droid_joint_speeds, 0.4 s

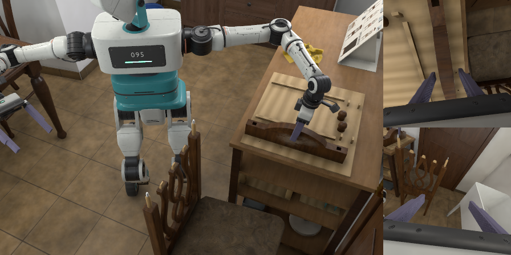R joints -40 75 57 112 -56 65 -64, 436 -347 1035, 52 67 -53, 85 -45 27, 128. L joints 75 98 -83 86 98 -87 -130, 297 607 853, -6 -11 -99, 89 -46 0, 66. Torso joints 314. Base. Camera 1215 184 1880, -69 0 -73, 3 100 -3

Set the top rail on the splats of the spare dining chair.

[0.00, 0.00, 0.00, 0.00, 0.00, 0.00, 0.00, 0.00, -0.05, -0.02, -0.06, -0.02, 0.02, 0.12, 0.00, 0.80, 0.000, 0.000, 0.000, 0.000]
